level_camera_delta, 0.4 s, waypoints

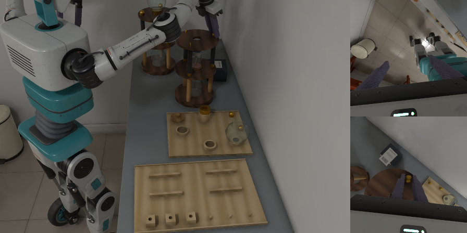R 181 637 1391, 28 94 19, 56 0 -83, 23. L -498 640 1461, -17 97 -20, 75 0 -67, 128. Base. Camera 984, 0 63 78, 100 0 0

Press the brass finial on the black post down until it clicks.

R500504500500500500513 L500500500 B500500500
